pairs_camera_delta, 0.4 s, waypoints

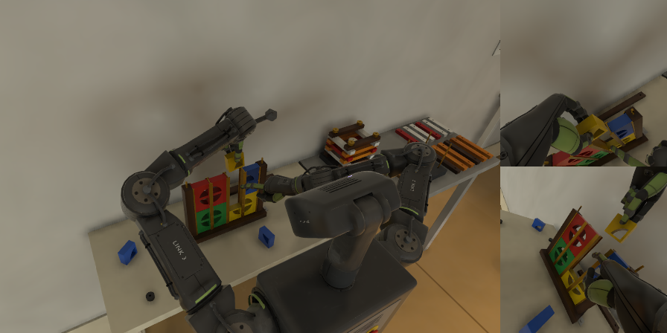R 56 123 1106, -29 64 71, -85 -51 11, 0, tips 28 83 87, 27 143 96, 5 40 64, -10 37 58, -21 38 54. L -49 -35 1032, 6 72 70, 48 59 -65, 18, tips 15 -31 124, 23 -64 125, 7 -64 125, -10 -42 56, -22 -42 51. Base. Camera 1736, 5 -75 -66

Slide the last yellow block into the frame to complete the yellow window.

R: position x=+0 y=+0 z=-1 rotation rx=+0.0 ry=+0.0 rz=+0.0 thumb thumb_x=+0 thumb_y=+0 thumb_z=+1 index index_x=+0 index_y=+0 index_z=+0 middle middle_x=+0 middle_y=+0 middle_z=+0 ring ring_x=+0 ring_y=+1 ring_z=+1 little little_x=+0 little_y=+0 little_z=+0 | L: position x=+0 y=+2 z=+2 rotation rx=+0.3 ry=-0.3 rz=-0.1 grip=-15 thumb thumb_x=+2 thumb_y=-25 thumb_z=-10 index index_x=-1 index_y=+13 index_z=-5 middle middle_x=-2 middle_y=+15 middle_z=-7 ring ring_x=+0 ring_y=+0 ring_z=+0 little little_x=+0 little_y=+0 little_z=+0 | base forward=+0 left=+0 turn_left=+0.0
